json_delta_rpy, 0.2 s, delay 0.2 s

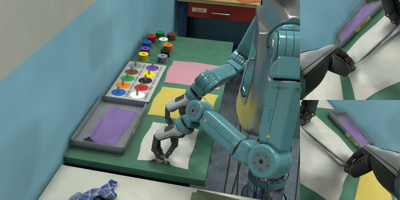R 366 -27 17, -1 -3 -100, 100 -5 -1, 0, tips 16 38 123, 21 54 124, 3 50 125. L 374 165 17, 0 3 -100, -100 4 0, 0, tips 17 -42 122, 22 -58 125, 4 -55 124. Base. Camera 229 1361 917, 15 -86 -49, -98 -18 2

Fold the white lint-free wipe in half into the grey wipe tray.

{"right": {"position": {"x": 0.2, "y": -0.5, "z": 17.8}, "rotation": {"roll": 0.2, "pitch": 0.2, "yaw": 0.0}, "index": {"index_x": -0.2, "index_y": -1.2, "index_z": -0.6}}, "left": {"position": {"x": 0.3, "y": 0.5, "z": 18.5}, "rotation": {"roll": -0.3, "pitch": 0.2, "yaw": 0.0}, "index": {"index_x": -0.7, "index_y": 1.0, "index_z": -0.3}}}
